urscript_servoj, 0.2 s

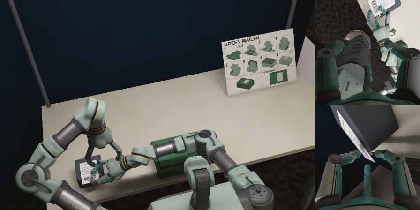R joints 78 -3 -93 88 -130 34 74, 459 311 83, 15 85 -50, -90 -10 -43, 40, tips 0 -27 147, 24 14 147, -25 14 146. L joints 127 50 -88 110 -110 140 13, 375 250 330, 0 0 -100, 100 0 0, 89, tips 0 52 147, 45 -26 147, -45 -26 147. Torso joints 257. Base. Camera -491 229 1409, 69 -16 -70, -26 -96 -4
servoj([1.3563, -0.0474, -1.6195, 1.5274, -2.2734, 0.5875, 1.2863]) # right
rq_move(184) # right
set_thumb([0.000, -0.027, 0.147]) # right
set_index([0.024, 0.014, 0.147]) # right
set_middle([-0.025, 0.014, 0.146]) # right
servoj([2.2216, 0.8642, -1.5280, 1.9217, -1.9190, 2.4509, 0.2212]) # left
rq_move(96) # left
set_thumb([0.000, 0.052, 0.147]) # left
set_index([0.045, -0.026, 0.147]) # left
set_middle([-0.045, -0.026, 0.147]) # left
set_torso([0.257])
set_base([0.000, 0.000, 0.0000])

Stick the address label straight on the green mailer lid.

rq_move(199) # right
set_thumb([0.000, -0.022, 0.147]) # right
set_index([0.020, 0.011, 0.147]) # right
set_middle([-0.021, 0.012, 0.146]) # right
rq_move(95) # left
set_thumb([0.000, 0.053, 0.147]) # left
set_base([0.000, 0.000, 0.0004])
